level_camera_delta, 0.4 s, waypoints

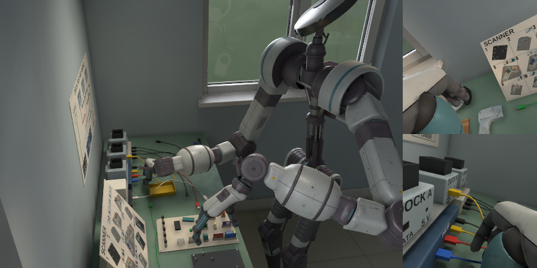R -285 1144 1584, -40 91 15, -10 -21 97, 13, tips 24 35 133, 26 82 135, 8 54 93. L 55 860 911, 0 100 0, 89 0 46, 119, tips 21 14 152, 30 -130 154, 6 -130 154. Base. Camera 1911, 0 49 87, 100 -1 0

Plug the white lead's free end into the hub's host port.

R572457455496468500499t500501500i500500500m500500500 L500500499500500500500t500500500m500500500
